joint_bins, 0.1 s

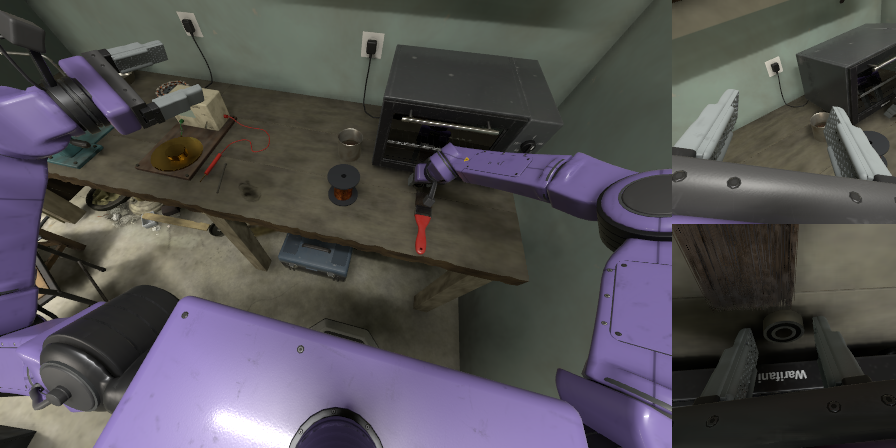R joints 106 19 43 75 85 39 -141, 677 -135 755, 47 9 -88, -18 98 0, 52. L joints 141 122 75 134 94 51 -51, 439 370 1144, 89 -45 -7, -43 -79 -43, 79. Torso joints 638. Camera 115 17 1338, 49 12 -86, 25 -97 0

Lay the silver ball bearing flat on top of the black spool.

128 128 128 128 128 128 128 33 128 128 128 128 128 128 128 106 128
